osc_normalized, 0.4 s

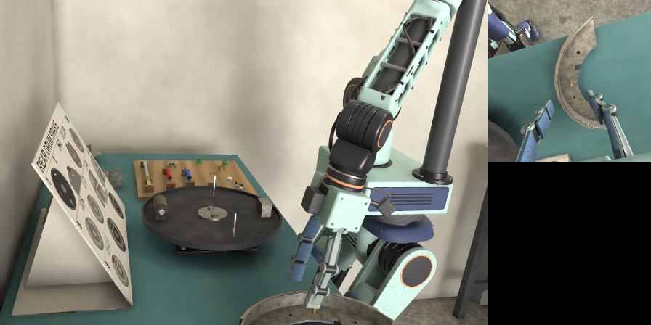R 313 382 73, 20 0 -98, 0 100 0, 70. Base. Camera 631 1041 514, -26 -91 -32, -96 25 9

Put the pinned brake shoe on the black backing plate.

[-0.084, 0.007, 0.000, 0.002, -0.001, -0.027, -0.02, 0.000, 0.000, 0.000]
